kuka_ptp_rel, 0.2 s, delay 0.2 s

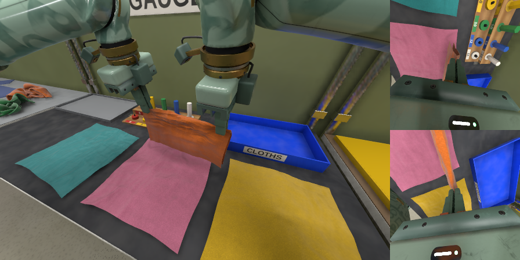R joints 143 1 -82 85 -119 126 -41, 520 54 160, 21 -3 -98, 97 -14 21, 2. L joints 154 56 -98 109 151 -120 -3, 547 266 160, 21 -3 -98, 97 -13 21, 2. Torso joints 77. Base. Head 20 36. Camera 286 29 317, 76 28 -58, 34 -94 0

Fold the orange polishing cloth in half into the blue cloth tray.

R: PTP_REL {A1 -0.09, A2 0.26, A3 0.04, A4 0.22, A5 0.00, A6 -0.05, A7 0.02}
R: GRIP(0.0)
L: PTP_REL {A1 0.00, A2 -0.27, A3 -0.03, A4 -0.09, A5 0.00, A6 0.03, A7 0.11}
L: GRIP(0.0)
SET_base({forward -0.3, left 0.4, turn_left 0.01})
